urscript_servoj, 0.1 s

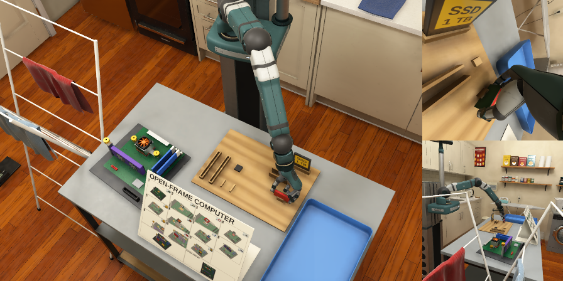R joints -36 65 71 16 -56, 626 386 40, 37 -35 -86, 17 94 -30, 42, tips 16 7 124, 14 84 125, 7 44 63. Torso joints 750. Base. Camera 1396 553 1547, -50 -28 -82, -37 93 -9
servoj([-0.6272, 1.1271, 1.2310, 0.2738, -0.9690])
rq_move(145)
set_thumb([0.016, 0.007, 0.124])
set_index([0.014, 0.084, 0.125])
set_middle([0.007, 0.044, 0.063])
set_torso([0.750])
set_base([0.000, 0.000, 0.0000])

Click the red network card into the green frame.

servoj([-0.6224, 1.1473, 1.1770, 0.3525, -0.9657])
rq_move(185)
set_thumb([0.017, 0.053, 0.112])
set_index([0.019, 0.043, 0.114])
set_middle([0.007, 0.045, 0.063])
set_base([0.000, 0.000, 0.0007])
